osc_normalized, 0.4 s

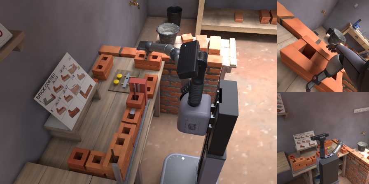R 464 -680 114, 21 0 -98, 0 -100 0, 81, tips 13 -28 92, 18 107 93, 3 108 93, -10 108 90. Base. Camera 73 856 1344, 21 -66 -72, -97 -24 -7

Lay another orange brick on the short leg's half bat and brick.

[0.000, -0.006, -0.065, 0.000, 0.000, 0.000, -1.00, 0.000, 0.000, 0.000, 0.000, 0.000, 0.000, 0.000, 0.000, 0.000, 0.000, 0.000, 0.000, 0.000, 0.000, 0.000]
